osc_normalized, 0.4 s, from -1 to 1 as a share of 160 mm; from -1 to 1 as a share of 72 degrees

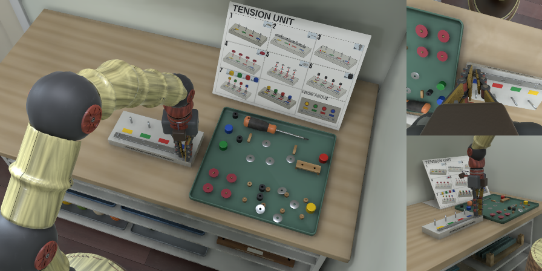R 543 80 53, 1 0 -100, -54 84 0, 8. Camera 35 -401 1153, 44 35 -83, 60 -80 -3

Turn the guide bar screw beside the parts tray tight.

[-0.001, 0.004, -0.001, 0.000, 0.001, -0.107, 0.77]
